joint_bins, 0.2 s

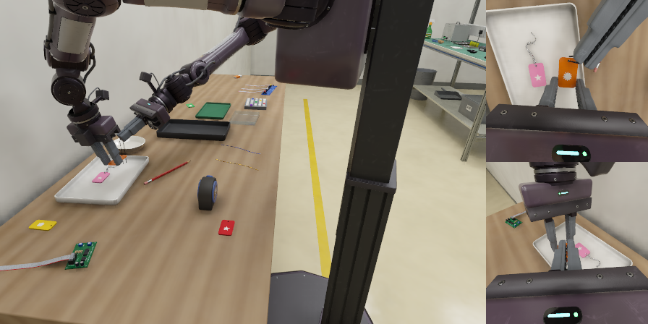R joints 70 20 -106 87 -2 -5 -108, 517 180 122, 31 85 -43, 94 -35 -1, 2. L joints 97 39 -126 78 -56 27 -133, 522 232 72, -14 -25 -96, -98 -7 16, 29. Torso joints 816. Base. Camera -82 790 456, 34 -82 -46, -92 -39 1

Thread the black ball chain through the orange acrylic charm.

124 126 126 123 132 130 125 13 127 128 128 127 129 127 128 62 128 128 128 128
